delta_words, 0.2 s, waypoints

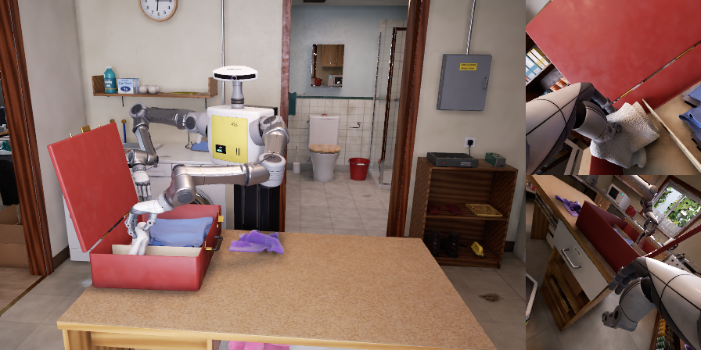R -554 656 1888, 5 99 -13, 37 -14 -92, 44, tips 14 21 134, 25 81 135, 6 81 135, -12 81 132. L -415 566 1300, -30 95 2, 95 30 -4, 1, tips 18 -44 133, 25 -62 136, 7 -62 136, -12 -54 131. Base. Camera 729, 0 27 96, 100 -1 0

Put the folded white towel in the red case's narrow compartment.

R right 1 close 1t500500500m500500500r500500500 L right 20 down 15 tipnear 1 tipright 3 close 1t505461478i495527487m499514494r500500500 B500499500
